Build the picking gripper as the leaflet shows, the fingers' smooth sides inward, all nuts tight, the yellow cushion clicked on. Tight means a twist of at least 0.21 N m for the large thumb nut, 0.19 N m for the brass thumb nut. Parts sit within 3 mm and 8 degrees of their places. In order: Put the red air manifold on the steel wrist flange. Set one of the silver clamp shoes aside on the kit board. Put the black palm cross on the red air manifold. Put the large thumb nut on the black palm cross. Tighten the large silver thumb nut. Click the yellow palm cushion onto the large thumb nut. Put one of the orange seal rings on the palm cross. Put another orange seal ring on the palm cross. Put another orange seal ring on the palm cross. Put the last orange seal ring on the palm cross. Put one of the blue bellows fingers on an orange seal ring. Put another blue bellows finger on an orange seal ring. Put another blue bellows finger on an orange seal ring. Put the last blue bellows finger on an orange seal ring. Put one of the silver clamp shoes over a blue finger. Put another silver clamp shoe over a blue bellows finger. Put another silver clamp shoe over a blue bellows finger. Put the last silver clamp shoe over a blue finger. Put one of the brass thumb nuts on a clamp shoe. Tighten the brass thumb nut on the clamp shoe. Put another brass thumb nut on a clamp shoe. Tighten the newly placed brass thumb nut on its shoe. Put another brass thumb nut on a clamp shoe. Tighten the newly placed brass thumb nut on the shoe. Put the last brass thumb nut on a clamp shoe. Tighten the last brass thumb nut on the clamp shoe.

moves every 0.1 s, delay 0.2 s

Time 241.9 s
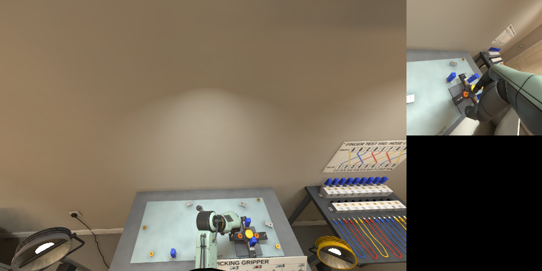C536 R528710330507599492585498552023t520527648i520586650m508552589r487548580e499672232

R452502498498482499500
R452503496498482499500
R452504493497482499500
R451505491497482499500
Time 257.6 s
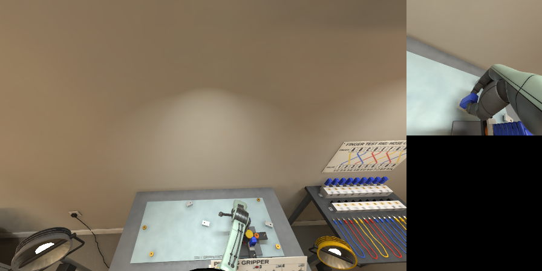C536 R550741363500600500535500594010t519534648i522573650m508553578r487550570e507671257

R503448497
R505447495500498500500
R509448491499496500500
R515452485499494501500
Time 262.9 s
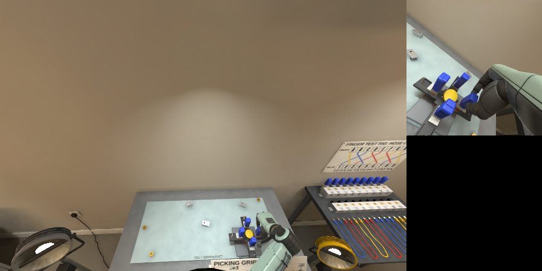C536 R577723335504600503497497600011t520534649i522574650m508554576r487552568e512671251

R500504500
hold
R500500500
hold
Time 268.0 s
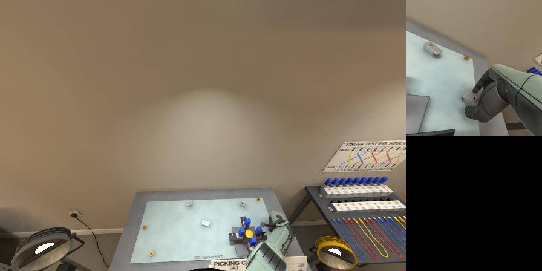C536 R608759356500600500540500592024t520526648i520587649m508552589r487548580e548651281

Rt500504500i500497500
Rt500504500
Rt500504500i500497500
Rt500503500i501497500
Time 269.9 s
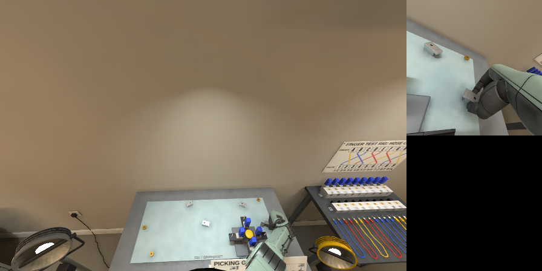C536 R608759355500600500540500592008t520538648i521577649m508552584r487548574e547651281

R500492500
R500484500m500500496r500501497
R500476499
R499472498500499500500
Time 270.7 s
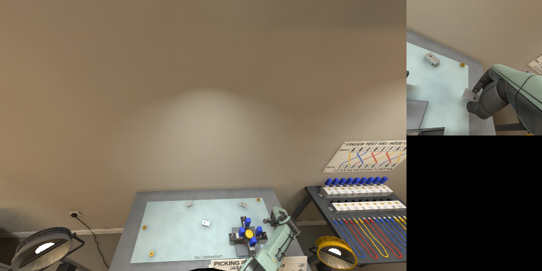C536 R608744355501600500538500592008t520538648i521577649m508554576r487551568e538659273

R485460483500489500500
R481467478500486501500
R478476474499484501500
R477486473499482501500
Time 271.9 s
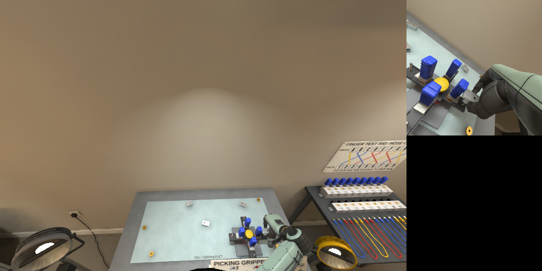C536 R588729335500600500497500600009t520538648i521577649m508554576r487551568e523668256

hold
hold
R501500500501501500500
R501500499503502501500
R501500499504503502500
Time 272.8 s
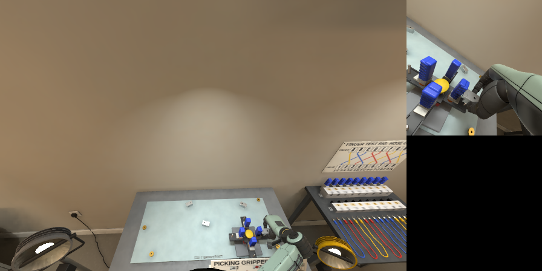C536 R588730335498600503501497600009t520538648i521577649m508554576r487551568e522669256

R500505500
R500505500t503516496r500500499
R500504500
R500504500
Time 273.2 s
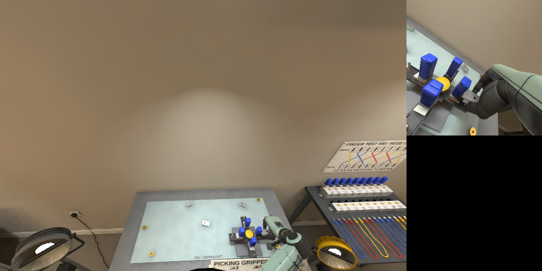C536 R588732335498600503501497600009t520538648i521577649m508554576r487551568e522669256

R500505500
R500505500
R500505500
R500505500
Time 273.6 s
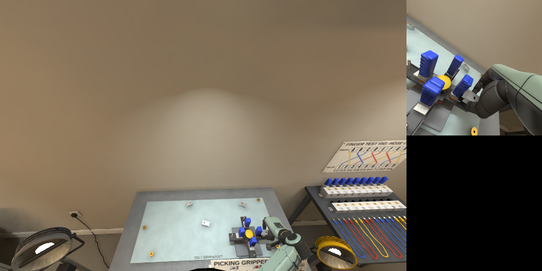C536 R588735335498600503501497600009t520538648i521577649m508554576r487551567e523669256

R500505499
R500505499
R500505500
R499505500
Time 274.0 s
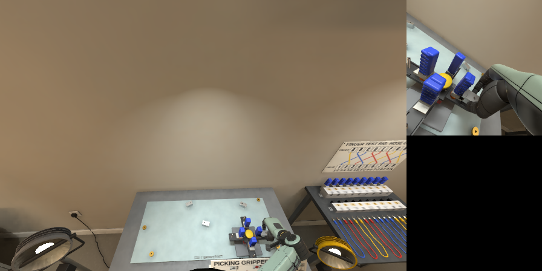C536 R588737335498600503501497600009t520538648i521577649m508554576r487551567e523668256

R499504499
R500504499
R500505500
R500504500
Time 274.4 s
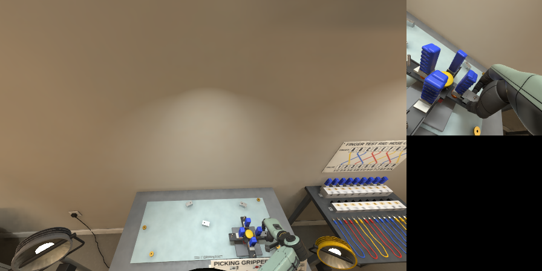C536 R588739335498600503501497600009t520538648i521577649m508554576r487551567e523668256

hold
hold
Rt501513496i501488496
Rt500505499i500495499
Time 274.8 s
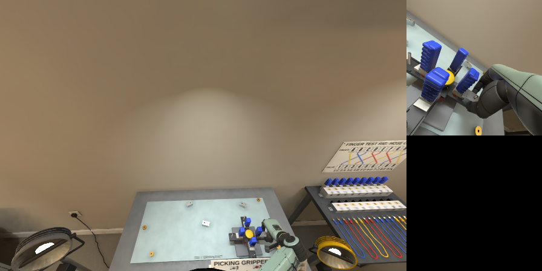C536 R588741335498600503501497600009t521538648i521577649m508554576r487551567e523668256

R500499500t500499500i501500500
Ri501500500
R500499500t500499500i500501500
R500497500
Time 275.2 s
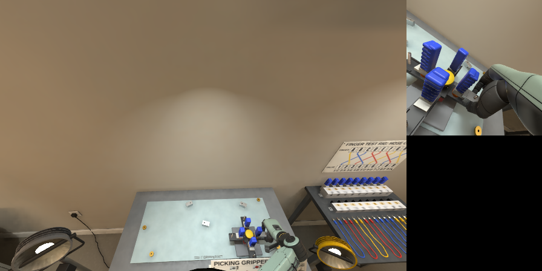C536 R588740335498600503501497600010t520537649i521578650m508554576r487551567e523668256

R500490500t500498500i499502500
R500482500t500491500i499507500m500499503r500499503
R500470500i499507500m500499507r500497507
R498460501m500500507r500498509
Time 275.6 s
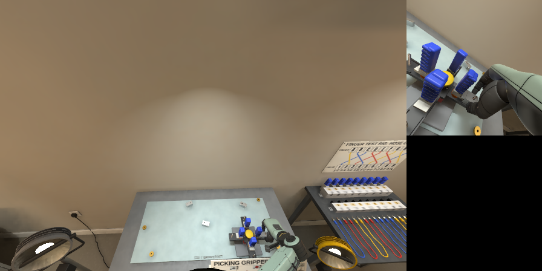C536 R588739335498600504501497600013t520535649i521580650m508554576r487551567e523668256

R489454503499501498500t499498500i499500500m499500507
R478455506498501497500m499499506r500500505
R463465510498502496500i500499500
R452476514497503494500m500500503r500500502
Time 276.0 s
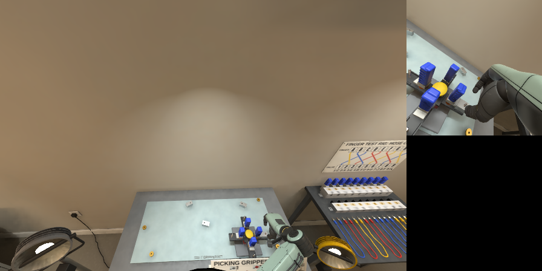C536 R586722335500600503501497600024t520527649i520587650m508553584r487549576e520669255

R447486514496503493500m500500502r500500501
R447491514497503493500
R450496514497503494500
R453498513497503495500r500500501
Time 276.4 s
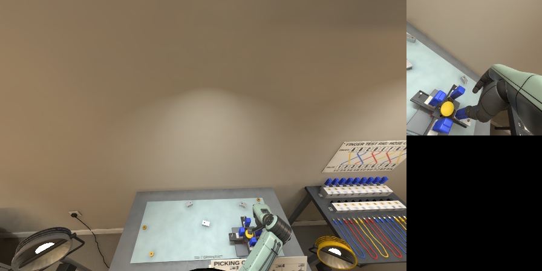C536 R568711340509600498505501600023t519527649i520586650m508552589r487549579e508672250

R455500513497503495500
R455503513497503494500
R454504513497503494500
R454507512497503495500
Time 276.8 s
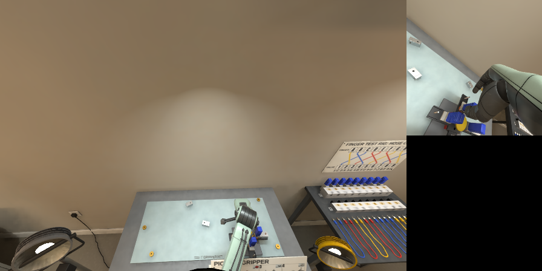C536 R547709346518598493511506599023t519527649i520586650m508552589r487549580e502672245

R455509512497503495500
R454514513497503495500
R452520514496503495500
R455528513496502495500
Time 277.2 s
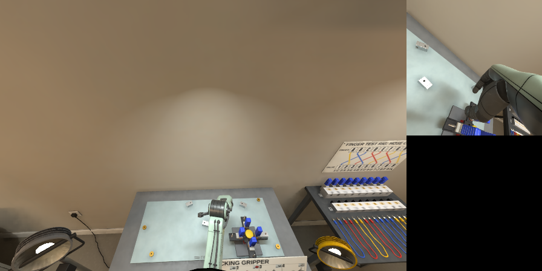C536 R528712351527595487517509598023t519527649i520586650m508552589r487549580e500672245

R460536511497502495500
R469543508498502497500
R478548506498501498500
R487549503
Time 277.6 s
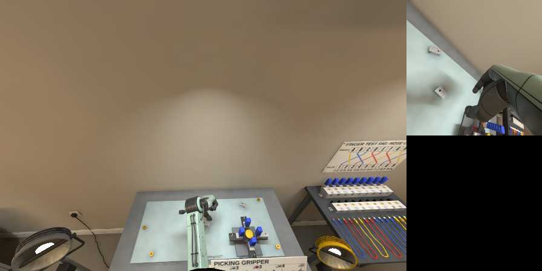C536 R509724356535591480522513597023t519527649i520586650m508552589r487549580e498672253

R494545502
R498537501501500501500
R500526500
R500515499
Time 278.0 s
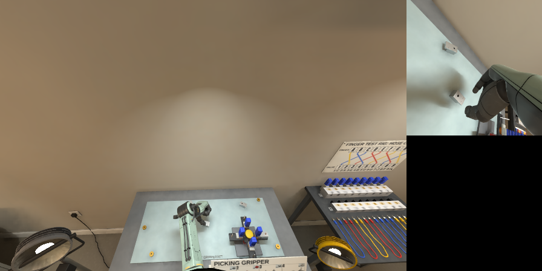C536 R502745358537590477524515596023t519527649i520586650m508552589r487549580e496671259

hold
hold
R501500500
hold
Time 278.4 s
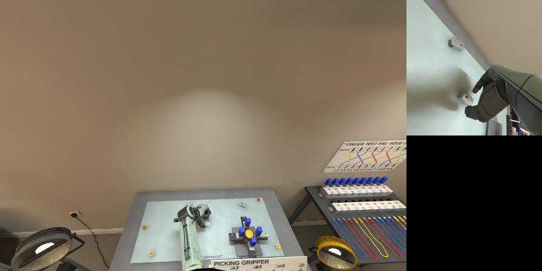C536 R501752358537590478524514596023t519527649i520586650m508552589r487549580e495670260

hold
R500508500
R500515500
R500516500
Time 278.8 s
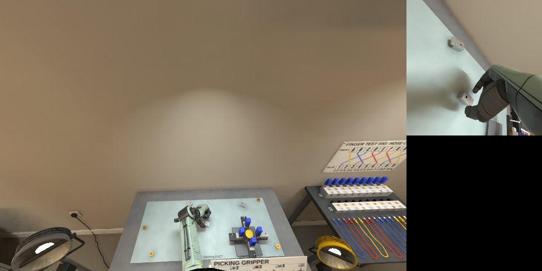C536 R502752358537590478524514596023t519527649i520586650m508552589r487549580e495670260

R500513501
R500507500
hold
R500500499
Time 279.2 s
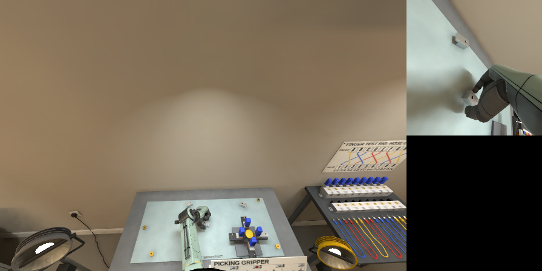C536 R502759358537590478524514596023t519527649i520586650m508552589r487549580e495670263

hold
Rt500502500
Rt500505500i500496500
Rt500505500
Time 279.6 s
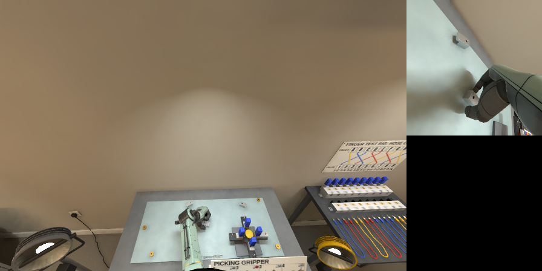C536 R502759358537590478524514596023t519527649i520586650m508552589r487549580e495670263

Rt500504500i500496500
Rt500504500i500495500
Rt500504500
Rt500504500i500495500
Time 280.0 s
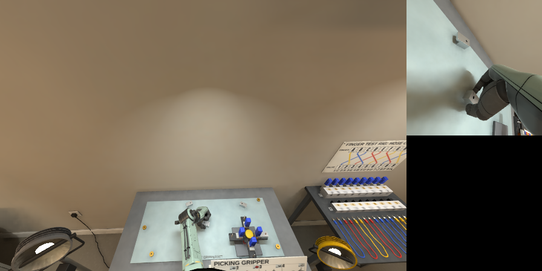C536 R502759358537590478524514596016t520532649i520582650m508552589r487549580e495670263

Rt500504500i501495500
Rt500499500i500499500
Rt500506498i501494498m500500499r500500499
Rt501513496i502487496m500500496r500500496
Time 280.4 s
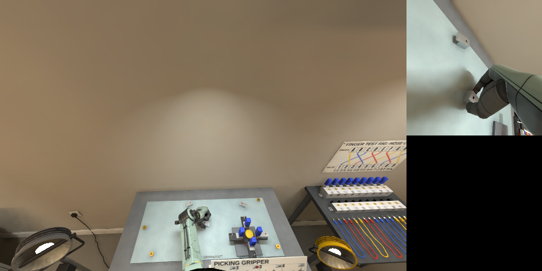C536 R502759358537590478524514596011t520536649i521579651m508552589r487549580e495670263

Rt502518495i503483495
Ri502484495m500500496r500500496
Ri502484495m500500496r500500497
Rm500500496r500500497
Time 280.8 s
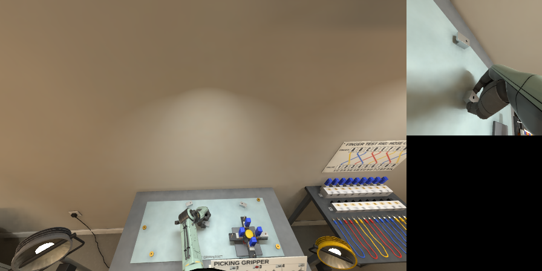C536 R502759358537590478524514596008t520537648i521577650m508552585r487549576e495670263

Rm500500496r500500497
Rm500500496r500501497
R500498500
R500490500m500501497r500501497
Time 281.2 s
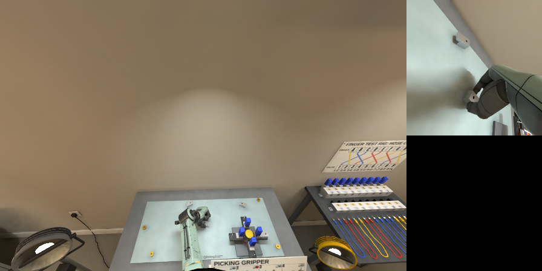C536 R502759358537590478524514596008t520537648i521577650m508552580r487549572e495670263

R500480500
R502468499500499500500m500501498r500501497
R504459498
R509453494499499500500
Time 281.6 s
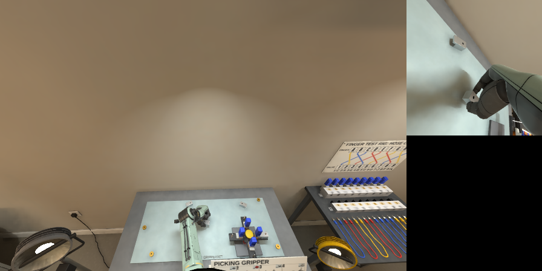C536 R502753358537590478523514596009t520537648i521577650m508553577r487550569e495670261

R515450491499497500500
R523456484499495500500
R531463478500494499500
R539473473500492499500
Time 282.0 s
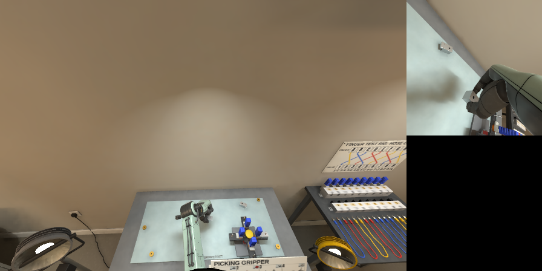C536 R507732355537591480519514597009t520537648i521577650m508554576r487551567e498672253

R544482471499491499500
R545490470499491499500
R543496471499492499500
R535507476500493500500
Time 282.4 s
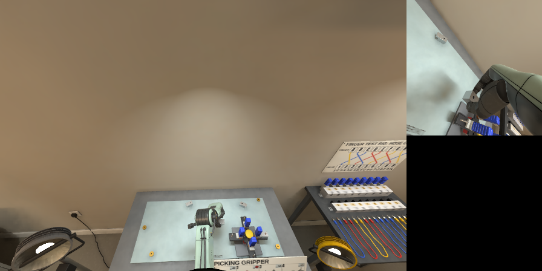C536 R524722343539591485507514599009t520537648i521577650m508554576r487551567e500672239

R527517483500495499500
R520520490
R514517497500499499500
R507510500
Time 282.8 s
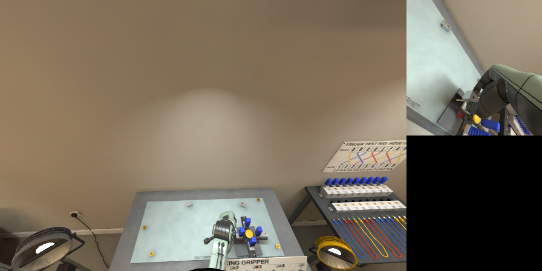C536 R538726334541591488498514599009t520537648i521577650m508554576r487551567e496672229

hold
hold
hold
R500500500
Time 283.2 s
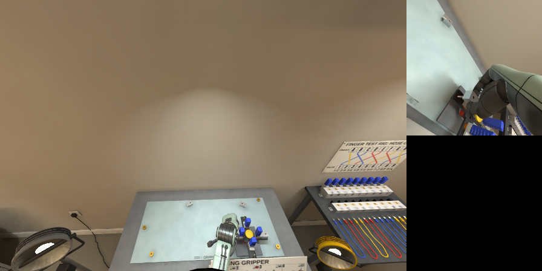C536 R541730334541590489497514599009t520537648i521577650m508554576r487551567e496672229

hold
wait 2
R500500500501501500500
R500500500503502501500
R499502499504501501500
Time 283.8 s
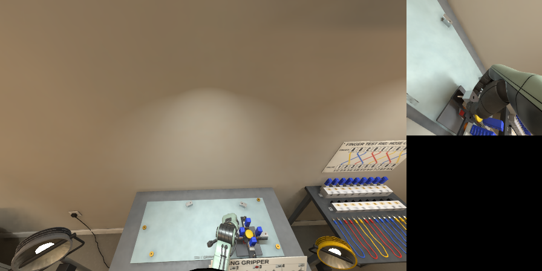C536 R541730334541590489497514599009t520537648i521577650m508554576r487551567e496672229

R500504499
R500505500
R500505501
R500506500
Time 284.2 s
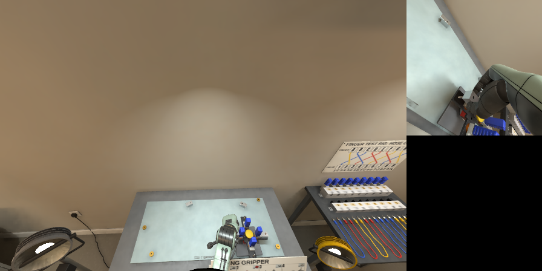C536 R541731334540591492499510600009t520537648i521577650m508554576r487551567e495671227

R500500500
Rt504516495r500501500
hold
hold
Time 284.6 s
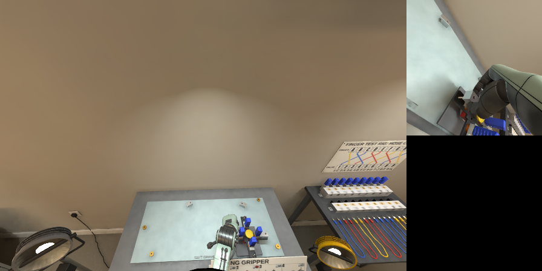C536 R541731334540591492499510600009t519537648i521577649m508554576r487551567e495671228

hold
hold
R500497500
R500494500
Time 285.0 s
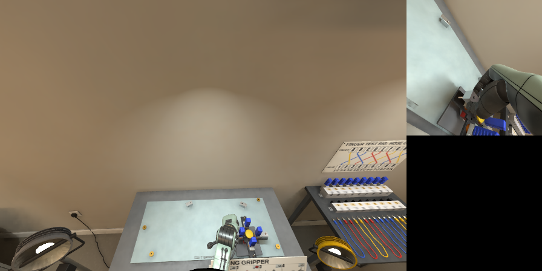C536 R541731334540591492499510600009t520537648i521577649m508554576r487552567e495671228

R500495500
R500498500
hold
hold
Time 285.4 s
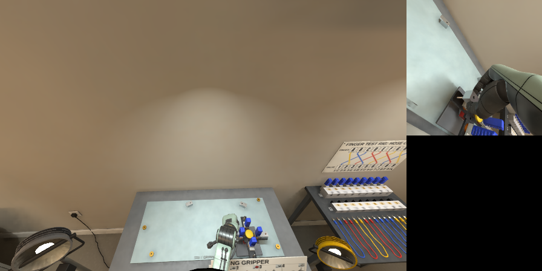C536 R541730334540591492498510600009t520537648i521577649m508554576r487552567e495671227

hold
R500500500501500499500
R500502499503499498500
R499504499503498498500
R499505499
R500505500
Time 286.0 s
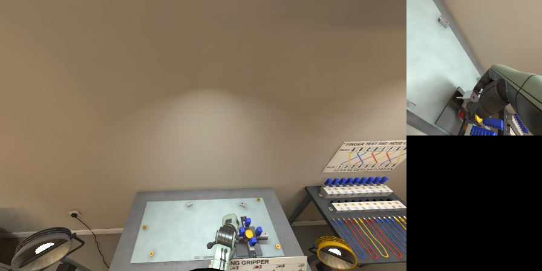C536 R541730334542591494498508600009t520537648i521577649m508554576r487552567e495671226

R501505501
R500506500
R500500500
hold
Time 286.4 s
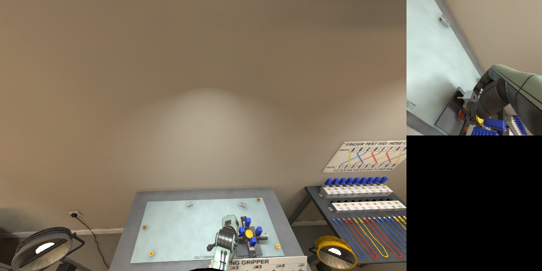C536 R541732334543590496497506600009t519537648i521576649m508554576r487552567e495671226

hold
hold
hold
hold
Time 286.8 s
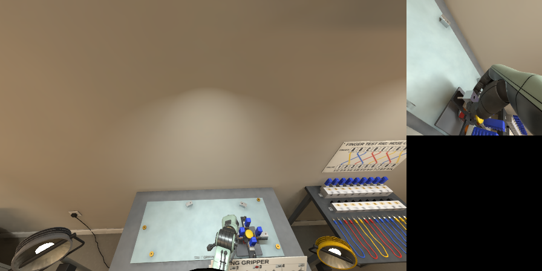C536 R541731334543590495497507600009t520537648i521576649m508554576r487552567e494671225

R500497499
R500494499
hold
hold
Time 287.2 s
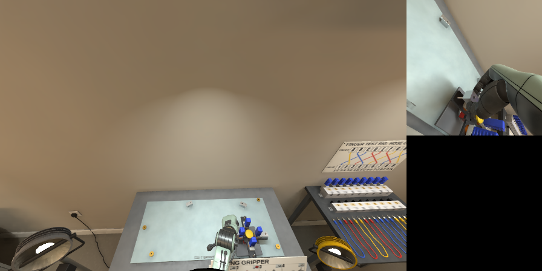C536 R541731334543590495497507600009t520537648i521576649m508554576r487552567e494671225

hold
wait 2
R500500500501500499500
R499501500502500498500
R499503500
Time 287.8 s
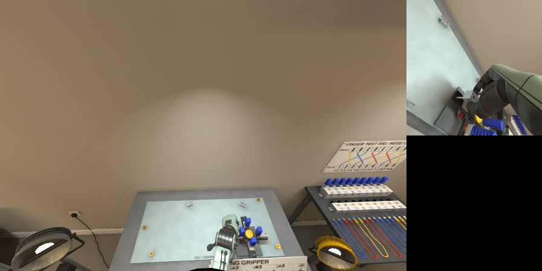C536 R541730334543590495497507600009t520537648i521576649m508554576r487552567e494671225

R500505500
R501505501
R500505501
R500500500
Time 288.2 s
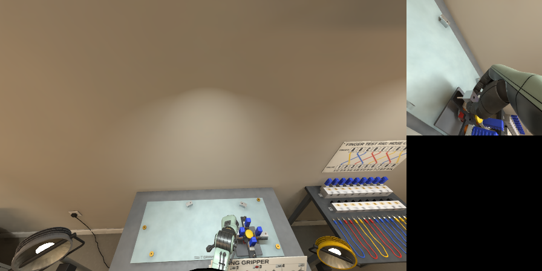C536 R541731334544590497497505600009t520537648i521576649m508554576r487552567e494671224

hold
hold
R500500500
hold
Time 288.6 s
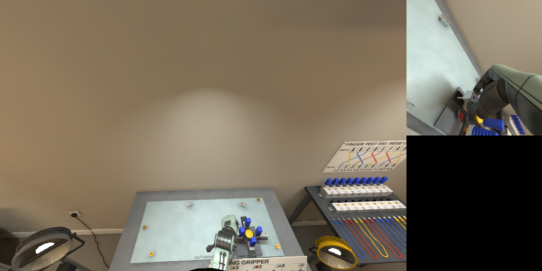C536 R541731334544590497497505600009t520537648i521576649m508554576r487552567e494671224

hold
R500497500
R500495500
R500496500
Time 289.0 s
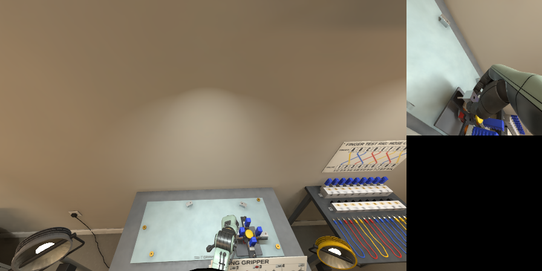C536 R541731334544590497497505600009t520537648i521576649m508554576r487552567e494671224

R500498500
hold
hold
hold
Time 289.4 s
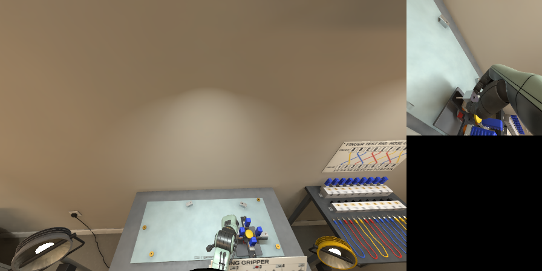C536 R541730334544590497497505600009t520537648i521576649m508554576r487552567e494671224

R500501500500500499500
R500502500501500498500
R500503500
R500504500
R500505500
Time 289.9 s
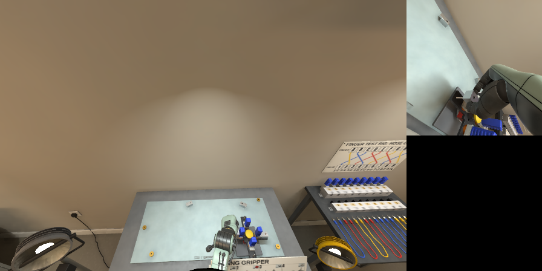C536 R541731334546589498497504600009t520537648i521576649m508554576r487552567e494671224

R500505500
R500505500
R500505500
R500505500
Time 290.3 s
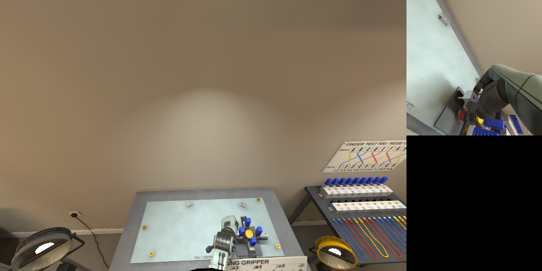C536 R541733334546589498497504600009t520537648i521576649m508554576r487552567e494671224

R500505500
R500505500
R500506500
R500506500
